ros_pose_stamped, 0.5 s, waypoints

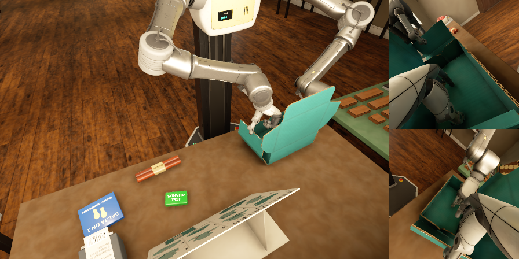R 557 -97 943, 2 -23 -97, -6 97 -23, 51, tips 10 -3 128, 16 83 123, 7 47 80, -11 43 72. L 543 69 818, 1 -1 -100, -18 98 -1, 46, tips 12 -8 134, 16 -93 136, 7 -47 79, -11 -44 70. Base. Camera 1080 -537 1595, -68 21 -70, 37 93 -8
right_pose: {position: {x: 0.5566, y: -0.0968, z: 0.9434}, orientation: {x: -0.030, y: 0.993, z: -0.118, w: 0.005}}
right_gripper: {position: 0.0515}
right_thumb: {thumb_x: 0.0104, thumb_y: -0.0030, thumb_z: 0.1281}
right_index: {index_x: 0.0165, index_y: 0.0828, index_z: 0.1235}
right_middle: {middle_x: 0.0071, middle_y: 0.0466, middle_z: 0.0803}
right_ring: {ring_x: -0.0107, ring_y: 0.0433, ring_z: 0.0715}
left_pose: {position: {x: 0.5427, y: 0.0692, z: 0.8184}, orientation: {x: -0.092, y: 0.996, z: -0.004, w: 0.005}}
left_gripper: {position: 0.0456}
left_thumb: {thumb_x: 0.0116, thumb_y: -0.0083, thumb_z: 0.1341}
left_index: {index_x: 0.0162, index_y: -0.0931, index_z: 0.1360}
left_middle: {middle_x: 0.0069, middle_y: -0.0471, middle_z: 0.0790}
left_ring: {ring_x: -0.0110, ring_y: -0.0439, ring_z: 0.0697}
base: {forward: 0.0000, left: 0.0000, turn_left: 0.000}

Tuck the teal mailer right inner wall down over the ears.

right_pose: {position: {x: 0.5611, y: -0.1389, z: 0.9665}, orientation: {x: -0.008, y: 0.999, z: 0.034, w: 0.001}}
right_gripper: {position: 0.0365}
right_thumb: {thumb_x: 0.0132, thumb_y: 0.0128, thumb_z: 0.1277}
right_index: {index_x: 0.0163, index_y: 0.0822, index_z: 0.1231}
right_middle: {middle_x: 0.0071, middle_y: 0.0466, middle_z: 0.0804}
right_ring: {ring_x: -0.0107, ring_y: 0.0430, ring_z: 0.0708}
left_pose: {position: {x: 0.5397, y: 0.0723, z: 0.8031}, orientation: {x: -0.093, y: 0.996, z: -0.009, w: 0.002}}
left_gripper: {position: 0.0521}
left_thumb: {thumb_x: 0.0108, thumb_y: -0.0044, thumb_z: 0.1345}
left_index: {index_x: 0.0159, index_y: -0.0972, index_z: 0.1357}
left_middle: {middle_x: 0.0069, middle_y: -0.0471, middle_z: 0.0791}
left_ring: {ring_x: -0.0110, ring_y: -0.0439, ring_z: 0.0698}
